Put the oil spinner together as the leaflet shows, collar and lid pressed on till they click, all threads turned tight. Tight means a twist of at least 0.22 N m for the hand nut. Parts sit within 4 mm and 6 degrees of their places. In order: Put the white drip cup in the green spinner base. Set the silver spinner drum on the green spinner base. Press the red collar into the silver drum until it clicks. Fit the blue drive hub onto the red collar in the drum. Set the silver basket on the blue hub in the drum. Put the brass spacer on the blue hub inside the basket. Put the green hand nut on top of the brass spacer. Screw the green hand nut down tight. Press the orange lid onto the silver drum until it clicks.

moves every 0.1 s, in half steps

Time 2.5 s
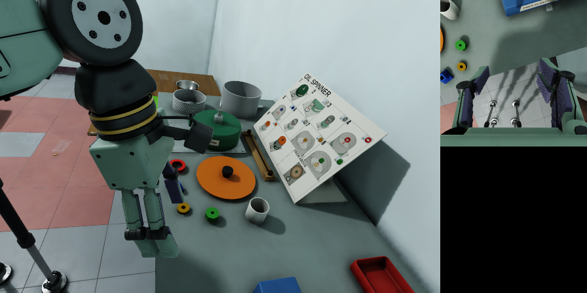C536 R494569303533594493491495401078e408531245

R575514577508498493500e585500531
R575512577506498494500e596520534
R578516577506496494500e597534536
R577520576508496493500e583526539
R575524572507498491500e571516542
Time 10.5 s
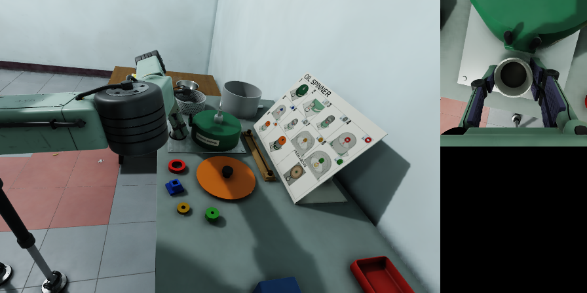C536 R481615428537591517541501409051e474548329

hold
R500502500500502500500
hold
hold
R500502500500500500517
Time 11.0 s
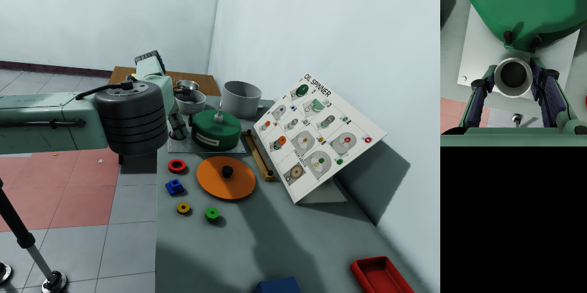C536 R481615428537591517540501408050e474548329

hold
hold
hold
hold
hold
R497496499
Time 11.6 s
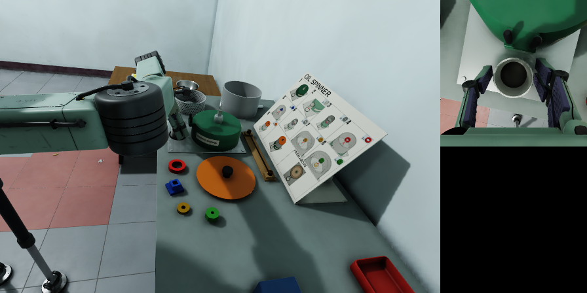C536 R481616428537591517540501408068e474548329

R488472495
R480442489500500500532
R482416485501500502500
R496408481502498503500
R527410475503498505500
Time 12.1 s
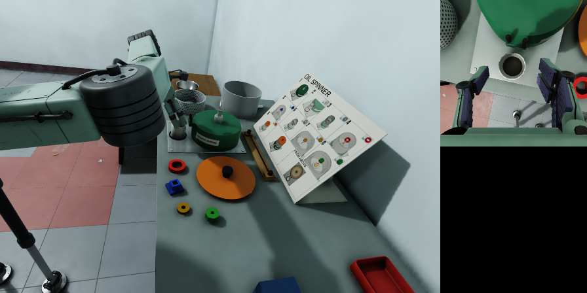C536 R478599425536592518541502409083e472540325

R557420467505498504500
R579436461504498502500
R589450457501498502500
R594460454499498498500
R594470452
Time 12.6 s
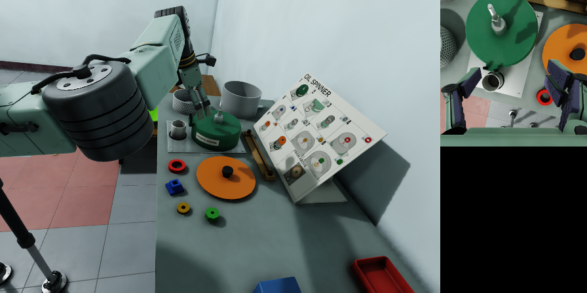C536 R498583414534592521543505410100e470537312

R597474452497500495500
R601474450497500495500
R599476451495500496500
R593478453496500498500
R579480461
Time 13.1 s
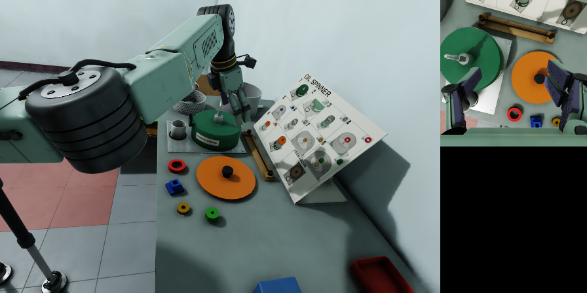C536 R524576401536592518543501410100e469537308

R562484468499500498500
R535492484
R510498497
hold
hold
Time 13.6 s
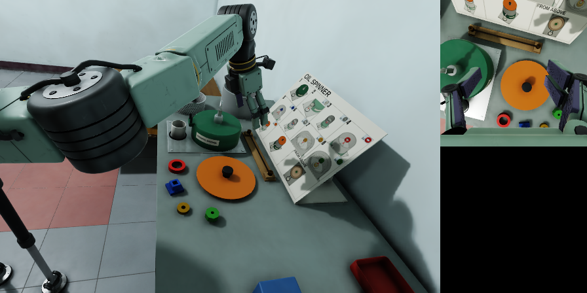C536 R533574397536592518544500410100e469537308

hold
B500502500
B500506500
B501510500
B501514500
